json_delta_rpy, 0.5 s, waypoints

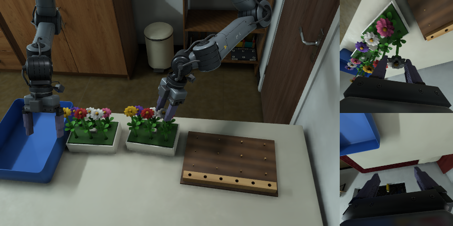R 450 -219 1041, 57 0 -82, 0 100 0, 94. L 293 149 991, 27 -32 -91, 77 64 0, 47. Base. Camera 964 294 1787, -64 -12 -76, -12 99 -5

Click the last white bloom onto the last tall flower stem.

{"right": {"position": {"x": 0.1, "y": 0.1, "z": -0.3}}, "left": {"position": {"x": 0.0, "y": 0.1, "z": -8.5}, "rotation": {"roll": 0.0, "pitch": -0.1, "yaw": 0.0}, "grip": 0.37}, "base": {"forward": -0.4, "left": 0.0, "turn_left": 0.0}}
